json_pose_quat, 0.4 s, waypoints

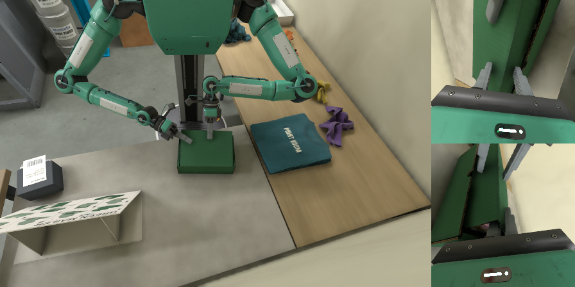R 495 -35 108, 55 81 -21, 34 1 94, 8. L 469 55 114, 60 -5 -80, -79 7 -60, 42. Base. Camera 957 -41 863, -50 13 -85, 13 99 8
{"right": {"position": [0.495, -0.035, 0.108], "rotation": [0.100, 0.330, 0.705, 0.620], "gripper": 0.008}, "left": {"position": [0.469, 0.055, 0.114], "rotation": [0.214, -0.641, 0.698, -0.236], "gripper": 0.042}, "base": [0.000, 0.000, 0.000]}

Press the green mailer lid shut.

{"right": {"position": [0.499, -0.036, 0.118], "rotation": [0.056, 0.363, 0.706, 0.606], "gripper": 0.004}, "left": {"position": [0.475, 0.054, 0.126], "rotation": [0.185, -0.653, 0.706, -0.202]}}
